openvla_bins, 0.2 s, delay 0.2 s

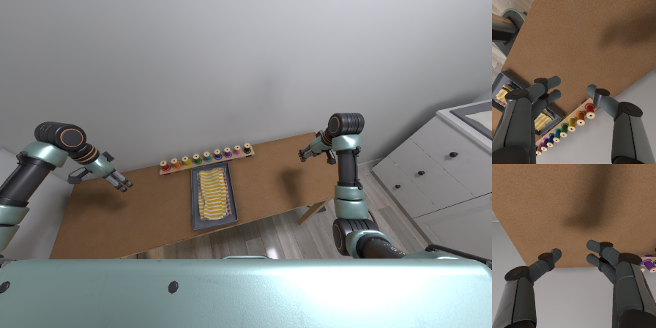R 272 -35 701, -8 34 94, -96 23 -17, 37, tips 0 -28 145, 12 27 147, -12 27 146. L -461 69 611, 6 60 80, -80 -45 40, 39, tips 0 28 146, 12 -28 147, -12 -28 147. Base. Head 0 56. Camera 732, 0 -56 -83

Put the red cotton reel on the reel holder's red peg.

done
